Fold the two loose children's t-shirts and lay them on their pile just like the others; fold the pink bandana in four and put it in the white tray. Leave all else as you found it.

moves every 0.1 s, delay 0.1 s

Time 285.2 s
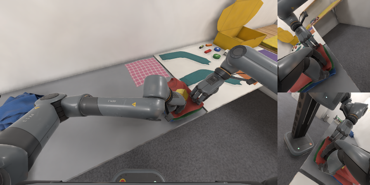C550 R576607327500600500409500459021t517528623i525566624m506566625r486566621e623558258 L538609310501600500409501459020t517471624i525435624m506434624r486434621e426580298 E500550

R503486506 L492486501
R503479507i500499500 L490478502m500501500
R502474508 L490474502i500501500m500501499r500501500
R502477507 L491476502e494485505
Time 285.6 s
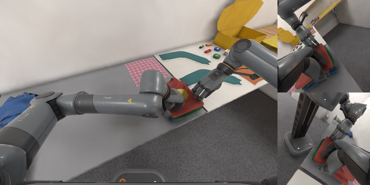C550 R578602330500600500409500459020t517528623i525565624m506565624r486566621e622557259 L534603310500600500409500459020t517471624i525434625m506434625r486434621e424577298 E500550

R501483506m500500501 L493482501
R500490503 L496490501
R500497501
hold
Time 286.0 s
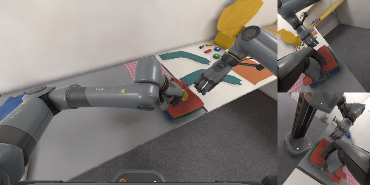C550 R578594332500600500409500459020t517528623i525565625m506565625r486566621e621555262 L531595311500600500409500459020t517471624i525435625m506435624r486435621e422573300 E500550

hold
hold
hold
R493500510 L492497505500498500500t500501500m500499500r500499500
R485500522 L483494511501496500500t500502500i500499500m500498500r500498500
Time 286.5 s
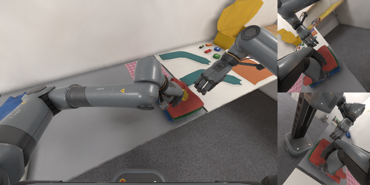C550 R578594333500600500409500459020t517528623i525565625m506565625r486566621e621555262 L531595311500600500409500459020t517471624i525435625m506435624r486435621e421573300 E500550

R477500533e481508534 L473492519500494500500
R472500539 L465490523500493500500t500502500i500498500m500498500r500498500
R472499538501500499500 L462489523500492500500i500498500
R476500532 L463490522500492500500t500502500i500498500m500498500r500498500
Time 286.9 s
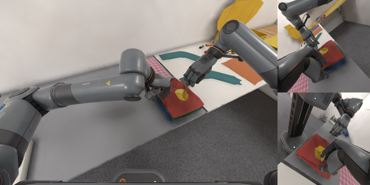C550 R568594347500600499409500459020t517528623i525565625m506565625r486566621e613559276 L518591320500600500413501451024t517474624i525433625m506433624r486433621e413571296 E500550

R482500525 L464491520500492501500
R485501520 L464492519500492501500t500502500i500498500m500498500r500498500
R487503517 L463493518500492500500
R488505515 L462494518500492500500t500502500i500498500m500498500r500498500
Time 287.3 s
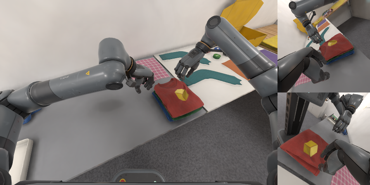C550 R560594358500600500409500459020t517528623i525565625m506565625r486566621e603560288 L502588329500600500420500440027t517475624i526431625m506431624r485431621e401568290 E500550

R490507511 L462494517500492501500
R493507508 L464495516500493501500t500502500i500498500m500498500r500498500
R497509504 L466495514500493500500t500502500
R499510502 L467495513500493500500t500502500i500498500m500498500r500498500
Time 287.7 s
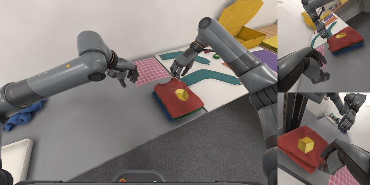C550 R556597363500600500409500459020t517528623i525565625m506565625r486566621e598561292 L486585336500600500427500432031t517477624i526429625m506429624r485428621e392565282 E500550

R500513500 L468495512500494500500t500502500
R501515500 L469496511500494500500t500502500i500498500m500498500r500498500
R501515500 L471496511500494501500
R501513500 L472497511500494501500t500502500i500498500m500498500
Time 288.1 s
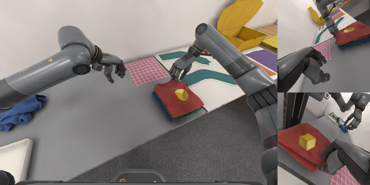C550 R557603363500600500409500459020t517528623i525565625m506565625r486566621e597563292 L472583341500600500434500425035t517479624i526427625m506427624r485426621e385562275 E500550

R502508501 L475497509500495500500r500499500
R504504501 L478497508500496500500t500502500r500499500
R505502502 L480498507500496500500i500499500m500499500
R507502503 L482498507500497500500i500499500m500499500r500499500
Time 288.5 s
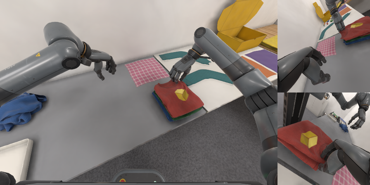C550 R558607363500600500409500459020t517528623i525565625m506565625r486566621e597565292 L461582345500600500440500420039t516481624i526426625m506425624r485425621e381559270 E500550

R507501503 L483498507500497500500t500501500i500499500
R506500502t500499500i500501500m500502500r500501500 L482498507500497501500t500502500i500498500m500498500r500498500
R503497502500503500500 L478498508500497501500
R501491501500507500500t500497500i500503500m500503500r500503500 L474498510500496500500t500503500i500498500m500498500r500497500e494491490
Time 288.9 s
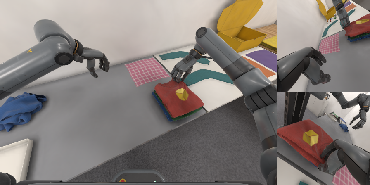C550 R560607364500600500408500460022t517528623i525566625m506566625r486566621e596564292 L453581348500600500443500418042t516482624i526424625m506424625r485424621e379557266 E500550

R497478499501511500500i500504500e513492493 L468497512500495500500i500498500m500498500
R494467498501514500500i500503500m500502500 L465497513501495500500t500502500i500498500m500498500r500498500
R492465497500516500500t500497500i500503500m500503500r500503500 L466497512501495500500t500503500i500497500m500497500r500497500
R490469496500516500500 L471498511500496500500r500498500
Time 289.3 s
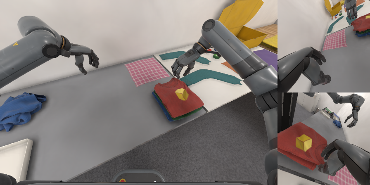C550 R559596364500600501403501477027t517525623i526569625m506568625r485569621e600561290 L439580354500600501450501414046t516485624i526422625m506421625r485421621e376553262 E500550

R487475495500517500500t500495500i500504500m500505500r500505500 L477498510500497500500i500498500m500498500r500498500
R484481494500517501500t500498500i500502500m500502500r500502500 L480498509t501502500i500498500m500498500r500498500
R480484492500517501500t500495500i500505500m500505500r500505500 L482498507500498500500
R477484490500518500500t500498500i500502500m500502500r500502500 L483498507t500502500i500498500m500498500r500498500
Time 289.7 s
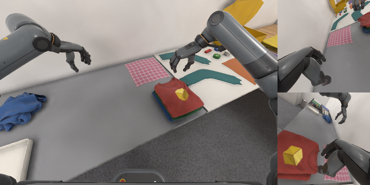C550 R552586362500600501400500502035t517522623i526573625m506572625r485573621e606559285 L429579358500600500453501412052t517487624i527419625m506419625r484419621e376552260 E500550

R474485488500518500500t500494500i500505500m500506500r500506500 L484499507500498501500t500502500
R470486487500517500500t500498500i500501500m500502500r500502500 L486499507t500502500i500498500m500498500r500498500
R467488486500517501500t500493500i501506500m500506500r499506500e506494494 L488499506500499500500
R463490484500518501500t500498500i500502500m500501500r500501500e504492497 L489499505500498500500t500502500i500498500m500498500r500498500
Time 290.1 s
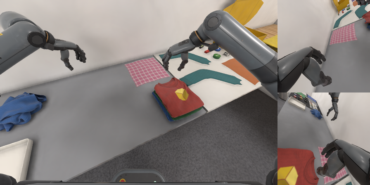C550 R540580357501600500404500528043t517517623i526577625m506577625r485577621e609557282 L422579361500600500455500411055t517489624i527417625m506417625r484417621e376552260 E500550

R461492482500518500500t500493500i501506500m500506500r499506500e500495501 L491499503
R460494482500517500500t500498500i500501500m500501499r500501500 L494499502500499500500t500502500
R465496484500514500500t500495500i500505500m500505499r500505500 L497499502500499500500i500499500r500499500
R474498488500510501500m500504500 L499500501500499500500
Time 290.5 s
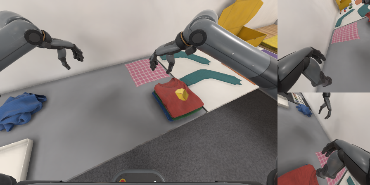C550 R523577349501600500414500552053t516512623i527581625m506581625r484582621e610555282 L419579363500600500457500410059t517491624i527416625m506415625r484416621e376552260 E500550

R486500494500505501500
hold
hold
hold
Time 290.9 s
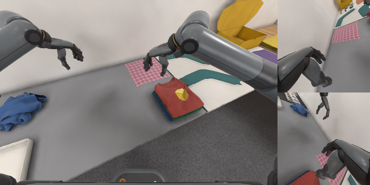C550 R518576347500600500418500557059t516509623i527584625m506585625r484585621e608556284 L419579363500600500458500409059t517492624i527415625m506415625r484415621e376552260 E500550

hold
hold
B500500503
B500500512
B500500525
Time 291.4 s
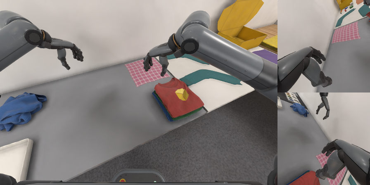C550 R518576347500600500418500557059t516509623i527584625m506585625r484585621e608556284 L419579363500600500458500409059t517492624i527415625m506415625r484415621e376552260 E500550

L498500500 B500500539
L497500499 B500500550
R498499500 B500500559
R498499499 B500500566
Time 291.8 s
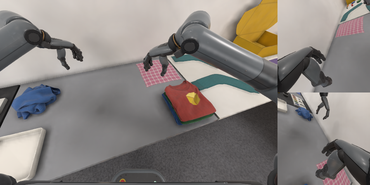C550 R518577347500600500418500557059t516509623i527584625m506585625r484585621e609556281 L419579362500600500458500409059t517492624i527415625m506415625r484415621e377552263 E500550

R499500499 B500500571
L499500499500499500500 B500500575
B500500577
B500500577
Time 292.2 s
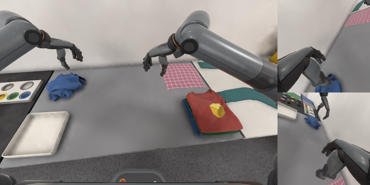C550 R518576347500600500418500557059t516509623i527584625m506585625r484585621e610556281 L418579362500600500458500409059t517492624i527415625m506415625r484415621e377551263 E500550

B500500573
B500500568
B500500561
B500500551
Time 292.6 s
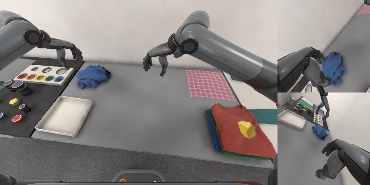C550 R518576347500600500418500557059t516509623i527584625m506585625r484585621e609556282 L418579362500600500458500409059t517492624i527415625m506415625r484415621e377551262 E500550

L501499501 B500500540
L502499501 B500500529
R502500500 B500500516
R503500500 L502500500500501500500
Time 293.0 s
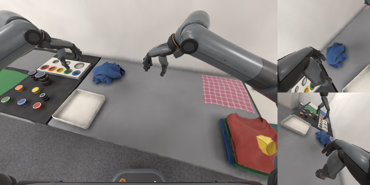C550 R518576347500600500418500557059t516509623i527584625m506585625r484585621e608556283 L419579363500600500458500409059t517492624i527415625m506415625r484415621e376552261 E500550

R502500500
hold
hold
L500500500
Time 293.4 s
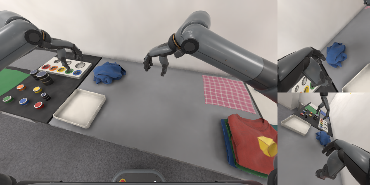C550 R518576347500600500418500557059t516509623i527584625m506585625r484585621e608556284 L419579363500600500458500409059t517492624i527415625m506415625r484415621e376552260 E500550

hold
hold
R497502504500499500500 L502502504500501500500
R494505509500498500500m500499500 L504504510
R490508515500498500500 L507506516500502500500
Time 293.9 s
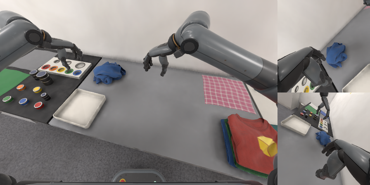C550 R517577347500600500418500557059t516509623i527584625m506585625r484585621e607556285 L419579363500600500457500410059t517492624i527415625m506415625r484415621e376552261 E500550

R487510520500497500500 L509509521500504500500t500499500i500501500r500501500
R484513525500495500500 L512511526500505500500
R481515529500494500500t500501500i500499500r500499500 L515512530500505500500
R479517531500495500500 L516512532500505500500m500501500
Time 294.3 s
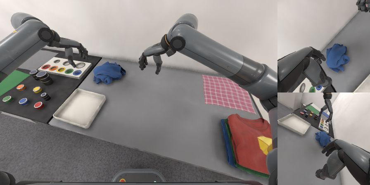C550 R512581356500600500415500552059t516509623i527584625m506584625r484585621e600558291 L423582372500600500452500412059t517491624i527416625m506415625r484415621e381557270 E500550

R479516531501495500500 L515513532501505500500m500501500r500501500
R480515530501494500500m500499500 L515513532501505500500t500495500i500503500
R480515529501494500500t500501500 L515512531501505500500t500499500i500501500
R482514526501495500500 L513510527500504500500
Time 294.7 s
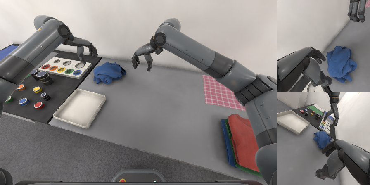C550 R503588369500600499411500545058t516510623i527584625m506584625r484584621e587560299 L430588386500600500446500416057t517490624i527417625m506416625r484416621e391561284 E500550

R486511522501497500500 L510509523500503500500
R490507517501498500500 L508506517501503500500
R493505511500498500500 L506504511
R496502505 L503501506501501500500
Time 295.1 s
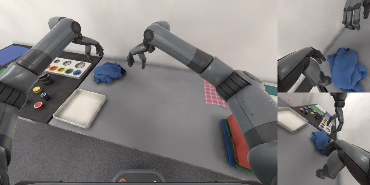C550 R497593379500600500408500540057t516510623i527584625m506584625r484584621e575560304 L435592396500600499441500419056t517489624i527417625m506416625r484416621e402561293 E500550

hold
hold
hold
hold
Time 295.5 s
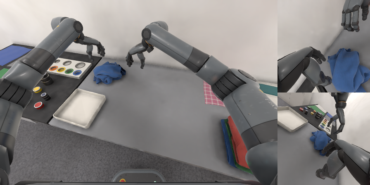C550 R496594381500600500408500539057t516510623i527584625m506584625r484584621e572560305 L436593398500600500440500420056t517490624i527417625m506416625r484416621e403560294 E500550

R505500496500501500500 L503500497500497500500i500501500
R511499491500502500500 L507500494500493500500r500501500
R518497486501504500500 L512500491500490501500t500496500i500503500m500501500
R522495483500505500500 L516501489500488501500t500498500i500501500m500502500r500502500
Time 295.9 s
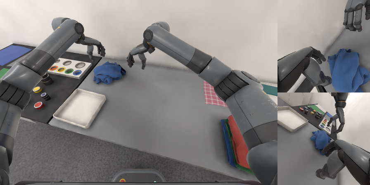C550 R498594379500600500408500540057t516510623i527584625m506584625r484584621e576561304 L437593397500600500444500417056t517490624i527418625m506416625r484417621e402561293 E500550

R524495482500506501500e532499486 L517501488500486500500t500495500i500503500
R524496482500506501500e531498485 L517502489500486499500t500499500i500500501m500502500
R524496482500505500500e527502484 L517503490500486500500t500501500i500499500
R524495483499505500500e525502483 L516503490500486500500t500501500i500500499m500501500r500501500
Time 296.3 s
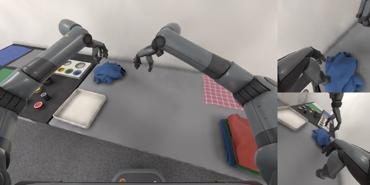C550 R508592371500600501412499548057t517510623i527584625m506584625r484584621e590561298 L444593392500600500462500408050t517486624i527420625m506418625r484418621e399564290 E500550

R524495482499506500500e526497482 L516503490500486500500i500500499m500501500
R524495482500506500500e525497481 L516504490500487500500r500502500
R524496483500506500500e524496480 L516504491500487500500t500496500i500502501m500501500
R524496483499507500500e522496480 L517504491500487500500t500499500i500501501m500502500e505503503
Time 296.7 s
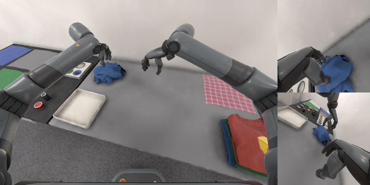C550 R518590364500600501417499555057t516510623i527584625m506584625r484584621e601561290 L451595388500600500482500402051t517487624i527420624m506419625r484419621e399567289 E500550

R525495483499507500500 L518506491500488500500t500495500i500503500
R525494483500508500500 L519508491500488500500t500500499i500501500r500501500
R524495483500508500500 L518510491500488500500t500501500m500501500
R524495483499508500500 L516511492500489500500t500501500m500501500r500501500
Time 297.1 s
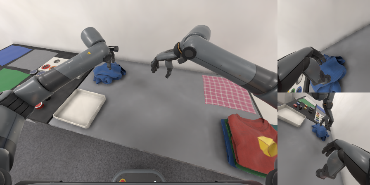C550 R529588356500600501423499564057t517510623i527584625m506584625r484584621e611559280 L459597384500600500501500400045t517483624i526422625m506421625r484420621e402569290 E500550

R524494483499509500500 L510514494500490500500
R524494483499509500500 L506517497500491500500
R523494482500509500500 L502523498501495500500
R521494482500510500500 L501527499502499500500
